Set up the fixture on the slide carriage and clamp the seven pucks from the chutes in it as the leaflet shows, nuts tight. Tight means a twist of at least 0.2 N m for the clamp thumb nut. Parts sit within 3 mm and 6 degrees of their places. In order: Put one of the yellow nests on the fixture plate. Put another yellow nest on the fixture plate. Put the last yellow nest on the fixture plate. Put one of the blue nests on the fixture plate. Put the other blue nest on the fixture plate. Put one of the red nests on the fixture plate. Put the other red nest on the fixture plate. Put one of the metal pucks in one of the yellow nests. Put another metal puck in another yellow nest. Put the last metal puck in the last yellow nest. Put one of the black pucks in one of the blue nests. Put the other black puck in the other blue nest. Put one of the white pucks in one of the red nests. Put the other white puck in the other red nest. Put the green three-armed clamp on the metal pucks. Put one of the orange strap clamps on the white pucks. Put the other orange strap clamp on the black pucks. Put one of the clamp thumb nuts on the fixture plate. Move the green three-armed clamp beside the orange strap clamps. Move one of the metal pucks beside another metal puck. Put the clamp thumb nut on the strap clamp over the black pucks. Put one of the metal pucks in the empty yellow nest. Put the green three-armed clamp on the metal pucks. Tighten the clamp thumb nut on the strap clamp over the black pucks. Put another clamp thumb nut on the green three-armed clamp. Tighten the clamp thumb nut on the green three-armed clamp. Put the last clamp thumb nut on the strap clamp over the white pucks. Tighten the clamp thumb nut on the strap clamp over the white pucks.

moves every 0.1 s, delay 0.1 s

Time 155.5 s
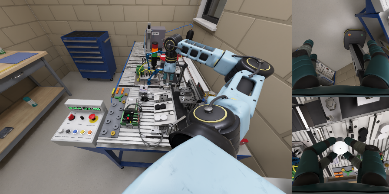C546 R540591375501600500473501404017t519484630i519516630m481514629r481486630e590545319 L389567233500600500569500572112t519566631i519434631m481434631r481566631e394541163 E454546

R566481489500509502500
R567482490500509500500
R568484493500508500500
R568487497500508500500
R568490503499508499500e507497482
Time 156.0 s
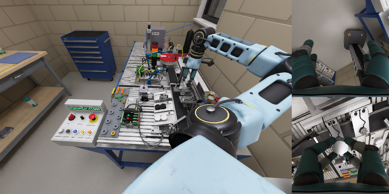C546 R568584373499600500461500408017t519484630i519516630m481514629r481486630e599537303 L389567233500600500569500572112t519566631i519434631m481434631r481566631e394541163 E454546

R567492508499509499500e503500492
R567496513500509499500
R566500517500509499500
R561511517500508499500
R554526516500507498500
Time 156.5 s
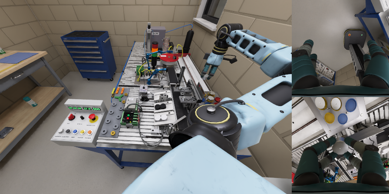C546 R595584378498600499450498414017t519484630i519516630m481514629r481486630e599538303 L389567234500600500569500572112t519566631i519434631m481434631r481566631e394541163 E454546

R540543512501505498500
R525556507
R512562503e501514505
R504563500e501516506
R501555499
